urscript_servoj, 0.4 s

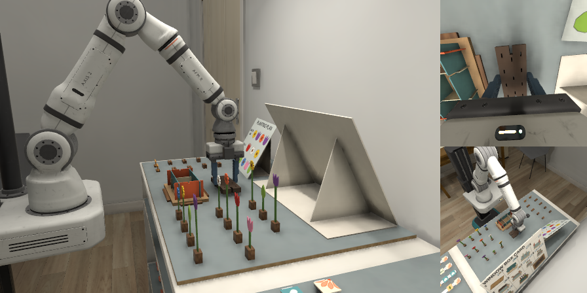R joints 5 27 113 0 40 -90, 540 -45 40, 0 0 -100, 100 -8 0, 56. Torso joints 451. Camera 161 -956 359, 36 91 -21, 93 -37 -1
servoj([0.0921, 0.4665, 1.9716, -0.0041, 0.7038, -1.5766])
rq_move(126)
set_torso([0.451])

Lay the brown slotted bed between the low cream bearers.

servoj([0.0920, 0.4590, 1.9686, -0.0042, 0.7139, -1.5766])
rq_move(149)
